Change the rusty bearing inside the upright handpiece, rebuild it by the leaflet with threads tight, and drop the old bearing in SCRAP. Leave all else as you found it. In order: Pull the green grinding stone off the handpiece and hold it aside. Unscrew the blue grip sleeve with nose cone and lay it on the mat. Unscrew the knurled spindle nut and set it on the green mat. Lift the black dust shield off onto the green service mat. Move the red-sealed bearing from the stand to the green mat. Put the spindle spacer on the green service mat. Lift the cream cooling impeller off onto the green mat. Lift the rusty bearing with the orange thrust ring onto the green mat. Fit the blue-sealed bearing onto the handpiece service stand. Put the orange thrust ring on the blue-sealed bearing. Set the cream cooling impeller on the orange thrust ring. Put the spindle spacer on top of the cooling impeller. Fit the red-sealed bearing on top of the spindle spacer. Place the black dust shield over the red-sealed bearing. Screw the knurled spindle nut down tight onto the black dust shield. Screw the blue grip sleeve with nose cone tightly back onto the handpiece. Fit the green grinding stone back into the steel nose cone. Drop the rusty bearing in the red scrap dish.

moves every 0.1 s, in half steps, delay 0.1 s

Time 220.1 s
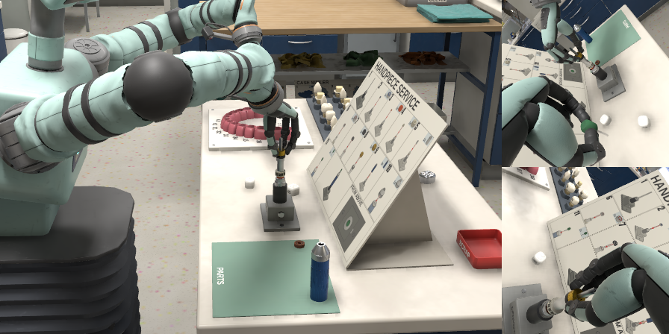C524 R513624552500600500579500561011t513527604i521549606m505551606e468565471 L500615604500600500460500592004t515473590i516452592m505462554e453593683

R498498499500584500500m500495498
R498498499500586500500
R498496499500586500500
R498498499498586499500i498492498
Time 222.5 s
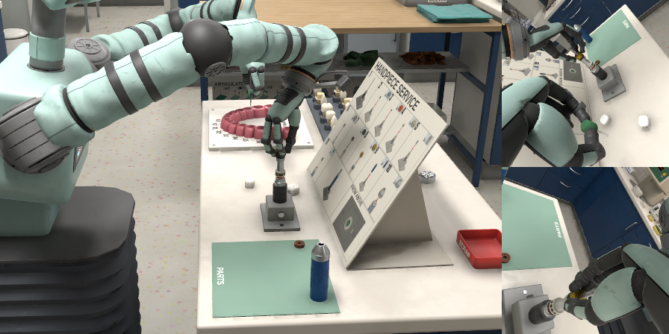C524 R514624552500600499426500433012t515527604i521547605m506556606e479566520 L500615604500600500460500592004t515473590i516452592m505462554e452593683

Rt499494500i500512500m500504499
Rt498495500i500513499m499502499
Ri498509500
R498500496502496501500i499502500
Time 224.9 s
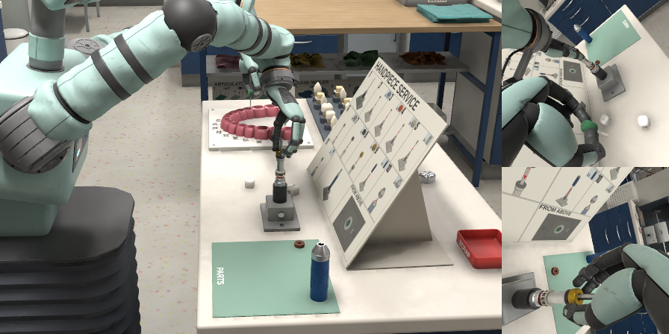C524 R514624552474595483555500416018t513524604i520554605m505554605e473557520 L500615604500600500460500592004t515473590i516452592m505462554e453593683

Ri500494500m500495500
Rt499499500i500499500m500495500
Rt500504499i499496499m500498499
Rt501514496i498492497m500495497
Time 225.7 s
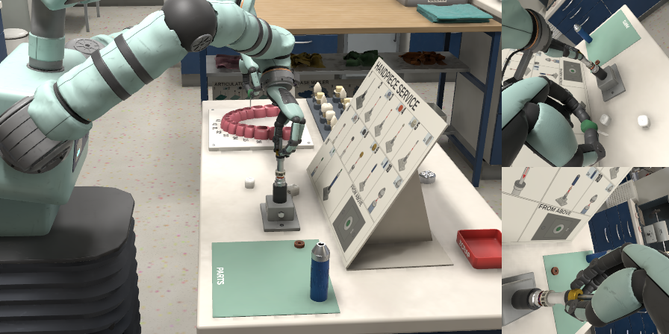C524 R514624552473595484552500415010t513527604i520550605m506550605e473557520 L500615604500600500460500592004t515473590i516452592m505462554e453593683

R498496496501526498500
R498496496501534498500t502519493i498489496m500491496
R498496496500538500500
R496496495500538500500t504520493
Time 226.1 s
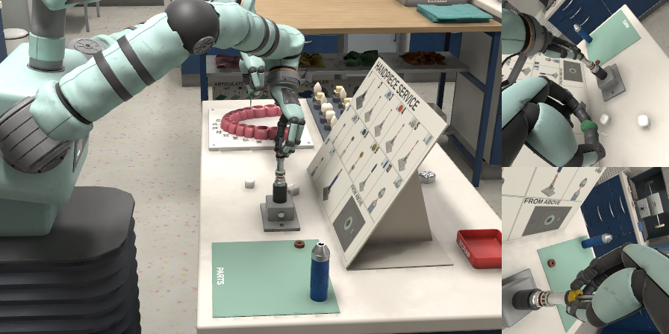C524 R514624552471595491531500405010t511527604i520548605m505550605e474559523 L500615604500600500460500592004t515473590i516452592m505462554e453593683

R496496495500538500500
R496496495500540500500t506521492m499490495
R495496497500540500500t507524490i497490496m499488495
R495496497500536500500t508524490m499488494
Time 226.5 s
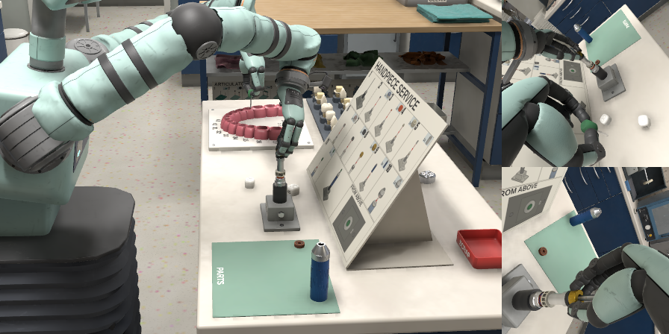C524 R514624552469595500501500400009t511527604i520547605m505551605e475562525 L500615604500600500460500592004t515473590i516452592m505462554e453593683

R495498497502530501500m499487494
R493498495502522501500
R492496497500512500500
hold
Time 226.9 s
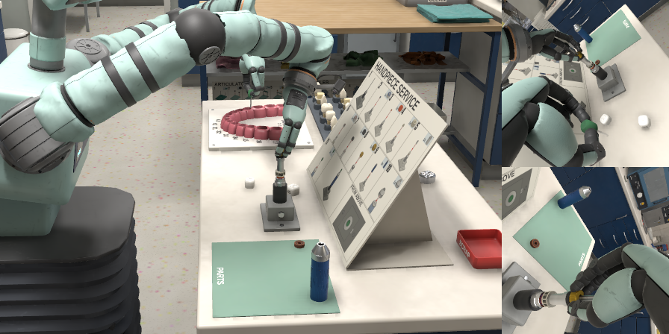C524 R514624552469595505485500401009t510528604i520547605m505551606e476564526 L500615604500600500460500592004t515473590i516452592m505462554e453593683

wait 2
Rt504512496i499495498m500493497
Rt500501500i500499500m500499500
Rt500499500i500501500m500501500
Rt500499500i499502500m500501500
Rt501498500i499502500m500502500
Rt501498500i499502500m500503500
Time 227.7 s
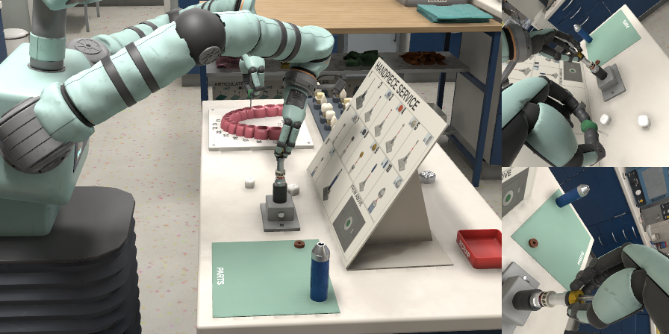C524 R514624552469595505484500401014t510525604i521550605m505553606e476563526 L500615604500600500460500592004t515473590i516452592m505462554e453593683

Rt501493500i500508500m500506500
Rt502495500i500509499m500504499
Rt502497500i499509499
Ri500503500
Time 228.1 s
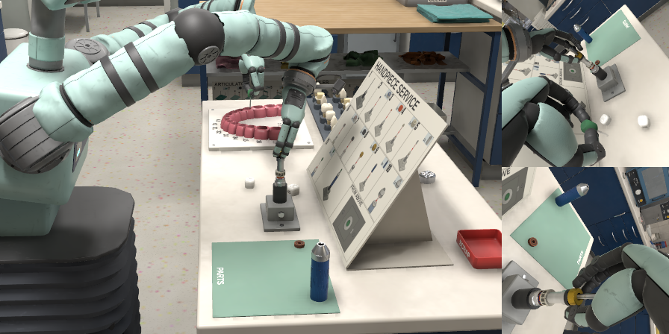C524 R514624552469595505484500401025t511520604i520557605m505558605e476564526 L500615604500600500460500592004t515473590i516452592m505462554e453593683

hold
hold
Ri500499500
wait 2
R496498495
hold
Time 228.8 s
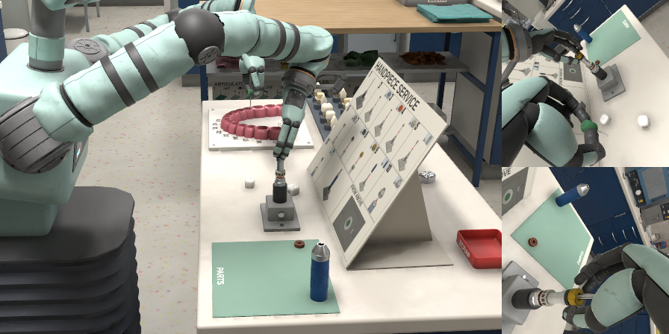C524 R514624552469595505484500401026t512520604i520559605m505558605e476564525 L500615604500600500460500592004t515473590i516452592m505462554e453593683

hold
hold
R497476498
R498456496500498500500
R497448488501492498500
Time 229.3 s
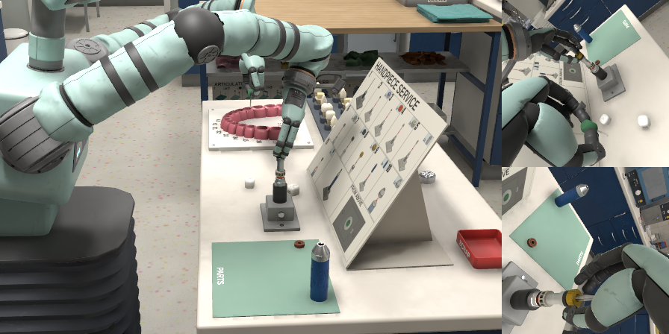C524 R514621551469595505485500401026t512520604i520559605m505558605e474561526 L500615604500600500460500592004t515473590i516452592m505462554e453593683

R499454474502484497500t500497500i500503500m500504500
R506480443506462495500t500494500i500505500m500506500
R512508415509440491500e502478391
R514518402510430490500
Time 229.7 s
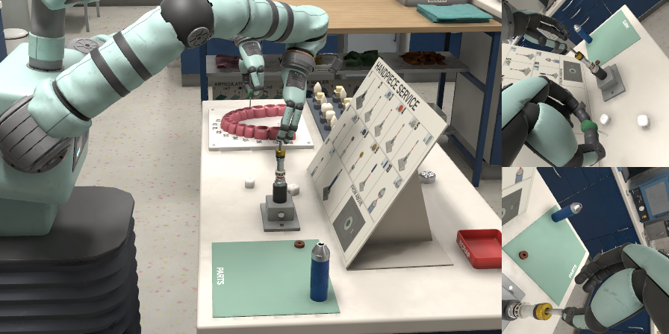C524 R515615543472596502507504400033t512517604i520562605m505562605e472554512 L500615604500600500460501592004t515473590i516452592m505462554e453593682

R513520399511428488500
R513520403511428488500
R511520405511428488500
R513520403509428487500
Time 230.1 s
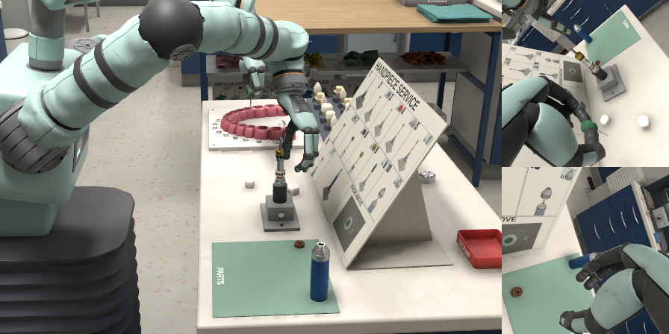C524 R519620521481598496558508419037t512514604i520564605m505564605e466554482 L500615604500600500460500592004t515473590i516452592m505462554e453593683

R514520402508428489500
R513522399510428490500
R512522400511428488500
R512520408511430488500
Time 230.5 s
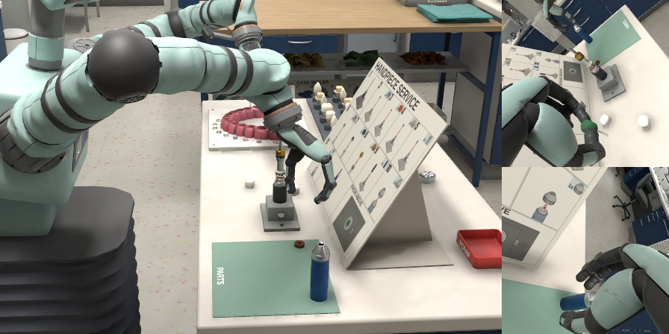C524 R523625500491600496593507464037t512514604i520564605m505564605e451564454 L500615604500600500460500592004t515473590i516452592m505462554e453594683

R512520415510436490500
R509522440506456492500
R504522466502478494500
R502512487501492498500
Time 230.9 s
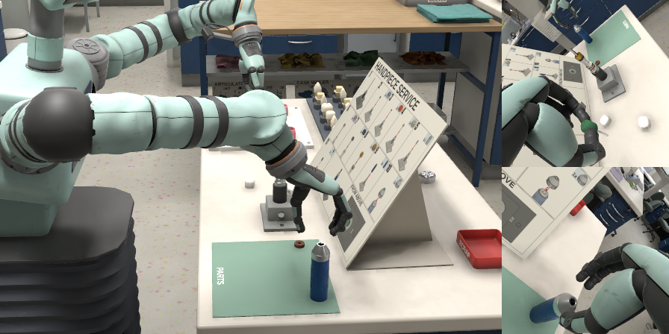C524 R525631484499600500600501503037t512514604i520564605m505564605e440573443 L500615603500600500460500592004t515473590i516452592m505462554e453594683

hold
hold
hold
hold
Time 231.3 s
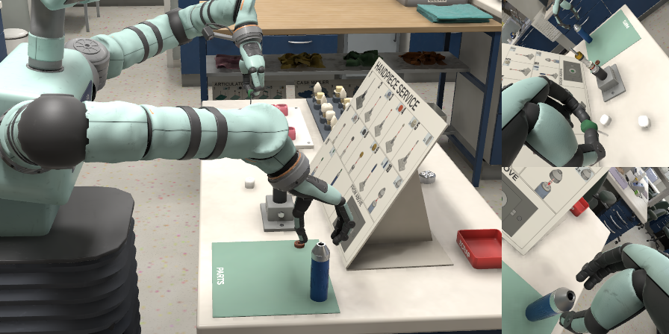C524 R526632483499600500600501505037t512514604i520564605m505564605e440573443 L500615603500600500460500592004t515473590i516452592m505462554e453593683

hold
R498496503
R499496504
R499496504
hold
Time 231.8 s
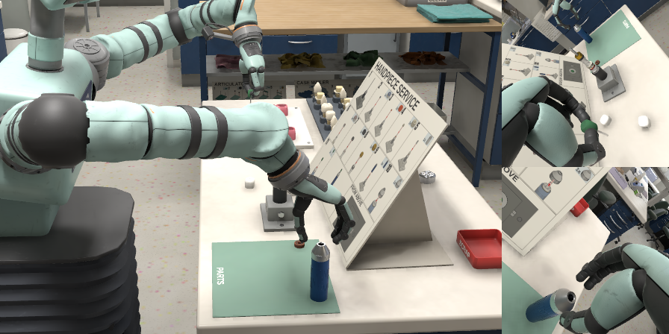C524 R526632483499600500600501505037t512514604i520564605m505564605e440573443 L500615603500600500460500592004t515473590i516452592m505462554e453593683

hold
R499510502500498497500
R499526502
R499536502
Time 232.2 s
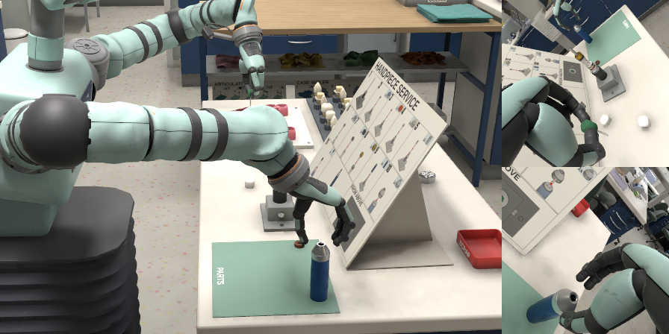C524 R526635483500600500600500506037t512514604i520564605m505564605e441574443 L500615603500600500460500592004t515473590i516452592m505462554e453593682

R499540502
R497536500
R497526500
R497512500
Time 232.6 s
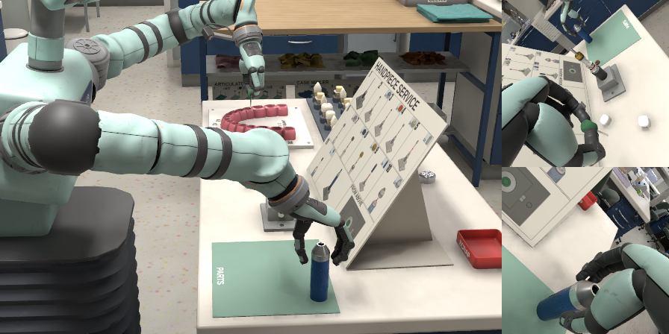C524 R526643483500600500600500506037t512514604i520564605m505564605e443575444 L500615603500600500460500592004t515473590i516452592m505462554e453593683

hold
hold
Rt501503500i500498500m500498500
Rt501505500i500496500m500495500
Ri500496500
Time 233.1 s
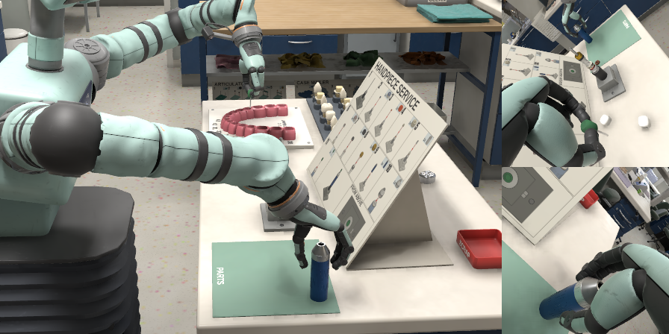C524 R526644483500600500600500506034t513516604i520562605m505562605e443576444 L500615603500600500460500592004t515473590i516452592m505462554e453593683

Rt500504500i500496500m500495500
Rt500504500i500496500m500495500
Ri500496500m500495500
Rt500501500i500496500m500501500
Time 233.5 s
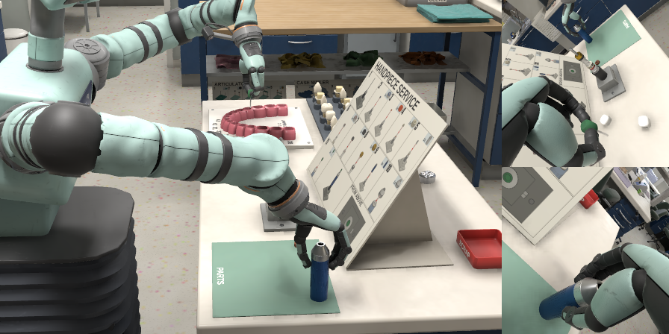C524 R526644483500600500600500506025t513520604i520558605m505557605e443576444 L500615603500600500460500592004t515473590i516452592m505462554e453593682

Rt500499500i500496500m500501500
Rt500503499i500499500m500498499
Rt501509498i499498499m500494498
Rm500495499
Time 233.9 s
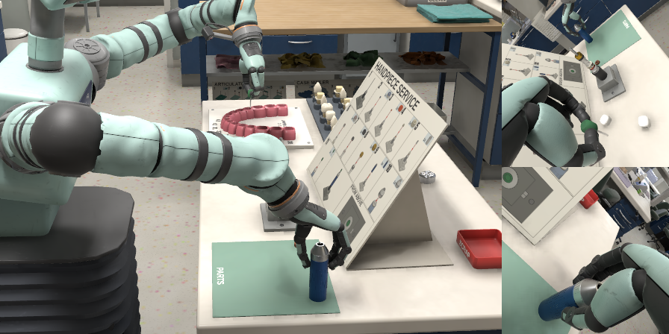C524 R526644483500600500600500506024t513520604i520556605m505557605e443576444 L500615603500600500460500592004t515473590i516452592m505462554e453593682

Rt501507499
Rt500508498i500497499
Rt500509498i500496499m500495498
hold
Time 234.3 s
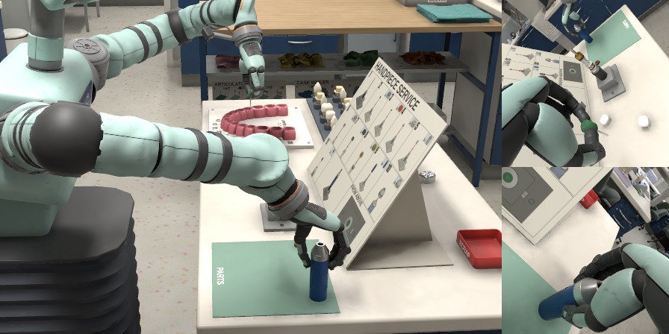C524 R526644483500600500600500506023t513521604i520556605m506557605e443576444 L500615603500600500460500592004t515473590i516452592m505462554e453593682

R497494500t500509498
R497486500t500510498i499496499
R497474500
R497458500
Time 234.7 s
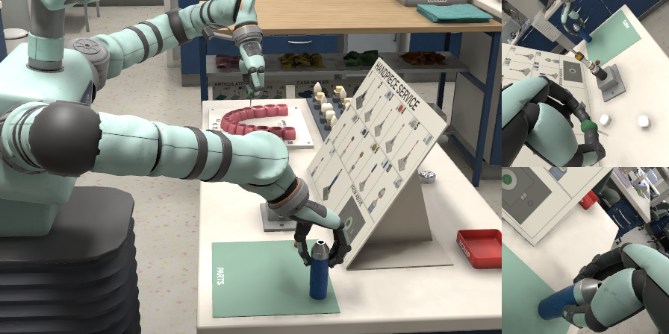C524 R526641483500600500600500506023t513521604i520556605m506557605e442575443 L500615603500600500460500592004t515473590i516452592m505462554e453593682

R499440502i499495499m499494498
R499426502t501512497
R497416505t501513497i499494499m500493498e491476506
R493414520500496500500m500493498
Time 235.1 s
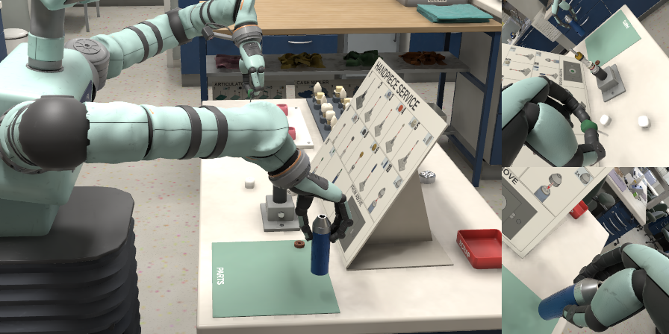C524 R526627484500600500600500506023t513521604i520556605m505557605e439572443 L500615603500600500460500592004t515473590i516452592m505462554e453593683

R490422542500492500500
R486440568499486502500
R480454589499482502500
R479460595500482500500
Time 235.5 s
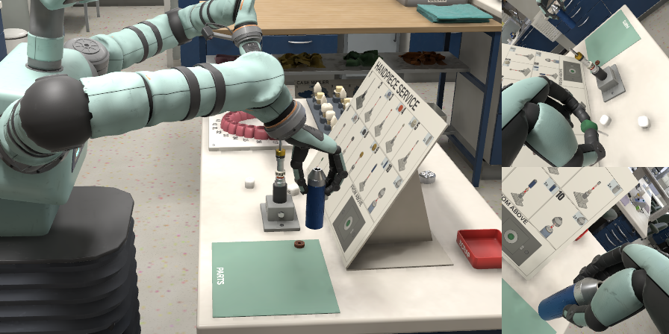C524 R523613497500600500599500516022t513521604i520556605m505556605e442567447 L500615603500600500460500592004t515473590i516452592m505462554e453593682

R480460596501482498500
R479460598500480500500
R477462597500480500500e531466542
R479462595503480500500e531466547
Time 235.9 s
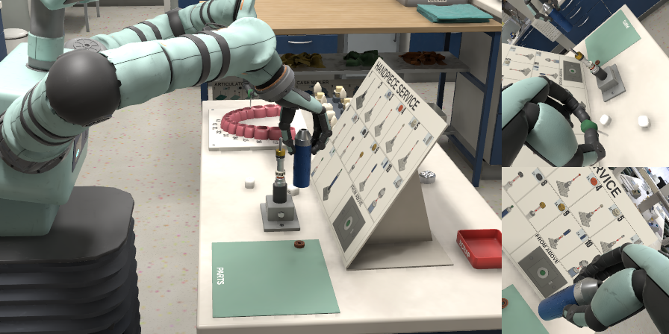C524 R519605519500600499595500530022t513521604i520556605m505556605e448560455 L500615603500600500460500592004t515473590i516452592m505462554e453593682

R479460595502482501500
R480464594500484500500
R479472591501484498500
R481482585
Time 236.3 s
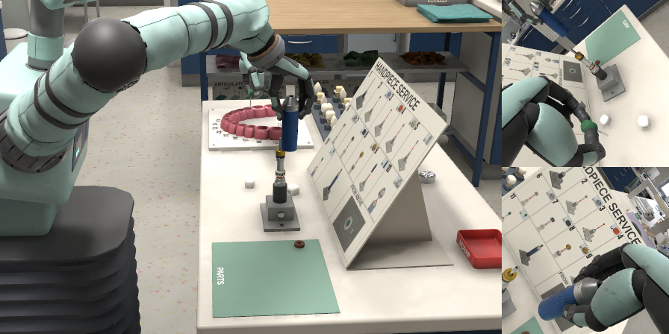C524 R515598540500600500591500542022t513521604i520556605m505556605e455554466 L500615604500600500460500592004t515473590i516452592m505462554e453593682

R483494572
R487504550
R492510529
R495506511
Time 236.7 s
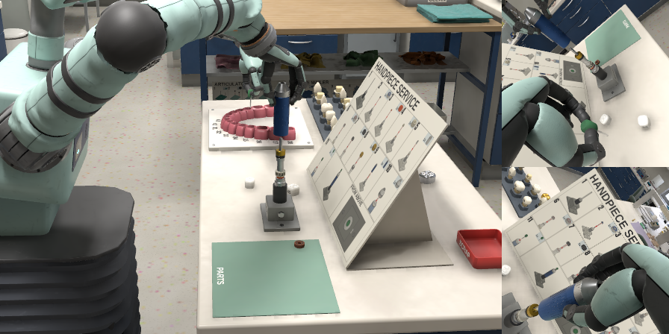C524 R513599552500600500590500543022t513521604i520556605m505556605e459551474 L500615604500600500460500592004t515473590i516452592m505462554e453593682

hold
hold
hold
hold
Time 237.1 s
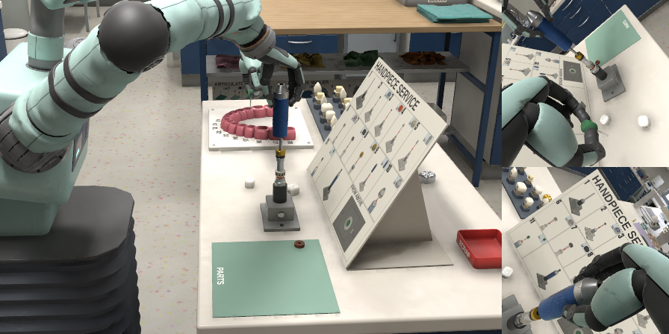C524 R513600552500600500590500543022t513521604i520556605m505556605e460551474 L500615604500600500460500592004t515473590i516452592m505462554e453593683

hold
hold
R498498496
hold
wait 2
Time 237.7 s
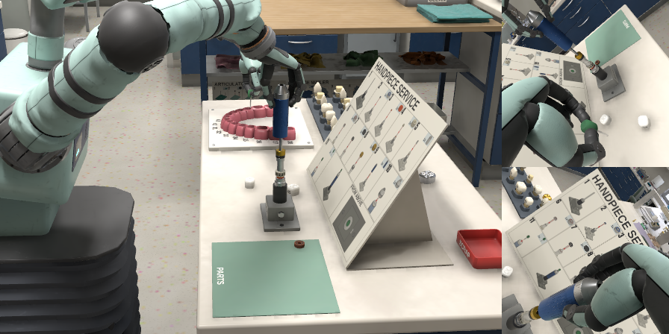C524 R513600552500600500590500543022t513521604i520556605m505556605e459552474 L500615604500600500460500592004t515473590i516452592m505462554e453593683

R497504500
R497516500501500498500
R498532499e506506502
R498544499
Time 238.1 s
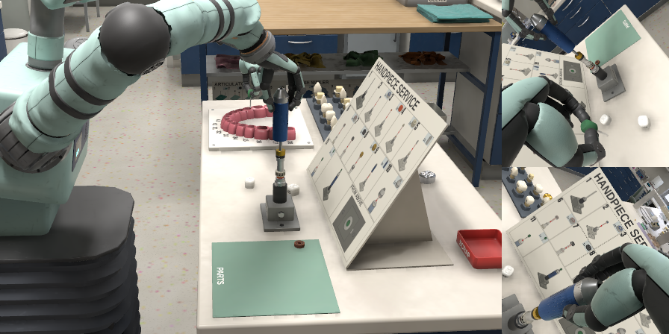C524 R513604552501600501590499543022t513521604i520556605m505556605e460552474 L500615604500600500460500592004t515473590i516452592m505462554e453593683

R497550498
R497554498
R498550499
R497544500
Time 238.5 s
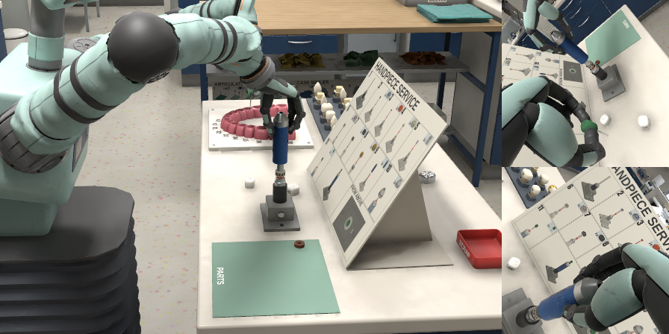C524 R513616552501600501590499543022t513521604i520556605m505556605e463556474 L500615604500600500460500592004t515473590i516452592m505462554e453593683

R496534499
R496526499
R498518499
R498512499
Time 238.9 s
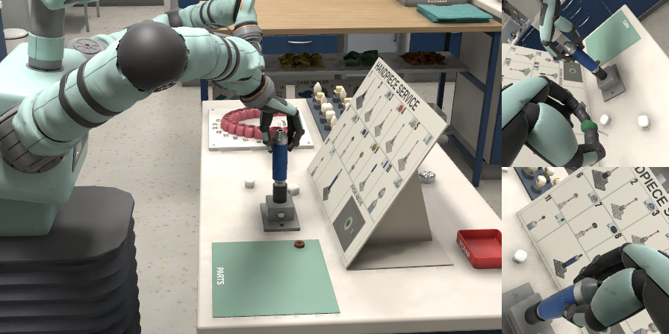C524 R513623552501600501590499543022t513521604i520556605m505556605e465558474 L500615604500600500460500592004t515473590i516452592m505462554e453593683

R498506499t500512497
hold
hold
hold
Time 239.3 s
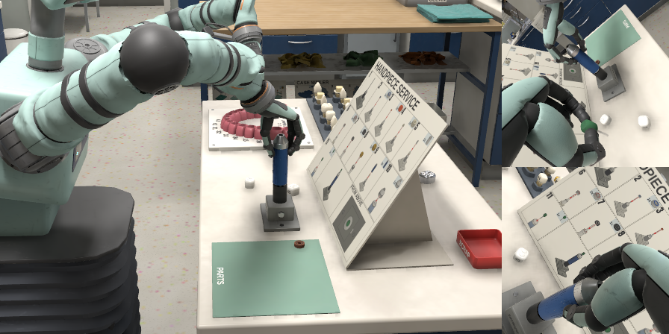C524 R513624552501600501590499543022t513521604i520556605m505556605e466559474 L500615604500600500460500592004t515473590i516452592m505462554e453593683

R497496498498524499500
R497496498498552499500
R497498500500580500500
R497498500500602500500
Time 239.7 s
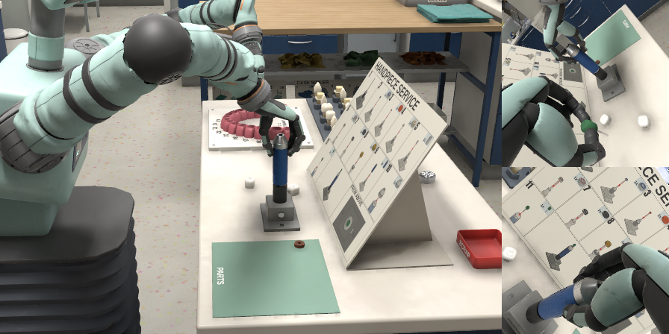C524 R513625552501600500600499508022t513522604i520557605m505557605e467555482 L500615604500600500460500592004t515473590i516452592m505462554e453593683

R498496499500610500500
R498496499500612500500
R497496498498614499500
R497496498497614500500
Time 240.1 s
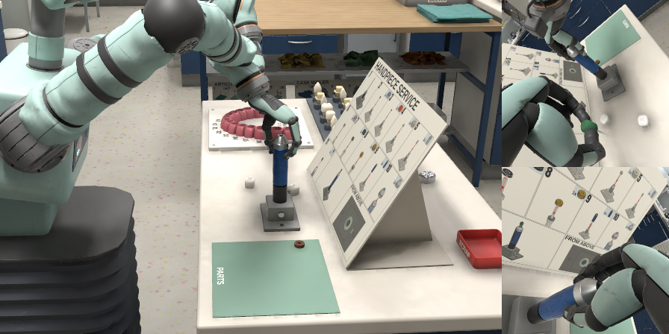C524 R513625552501600500571499430022t512521604i520556605m505556605e470552504 L500615604500600500460500592004t515473590i516452592m505462554e453593682

R497496498500614500500
R497496498500612500500
R497496498500612500500
R497496498500612500500
